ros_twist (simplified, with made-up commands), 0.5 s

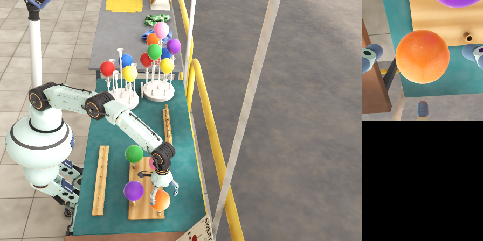R 432 -526 174, 0 0 -100, 70 71 0, 110, tips 0 -63 147, 54 32 147, -54 31 146. Base. Camera 161 -1459 1435, 25 72 -65, 96 -26 8

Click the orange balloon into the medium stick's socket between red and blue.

twist: {linear: {x: -0.001, y: -0.001, z: -0.172}, angular: {x: 0.00, y: 0.00, z: 0.00}}
gripper: {position: 0.096}
thumb: {thumb_x: 0.000, thumb_y: 0.014, thumb_z: 0.000}
index: {index_x: -0.010, index_y: -0.007, index_z: 0.000}
middle: {middle_x: 0.017, middle_y: -0.011, middle_z: -0.001}
cmd_vel: {linear: {x: 0.000, y: 0.000}, angular: {z: 0.000}}
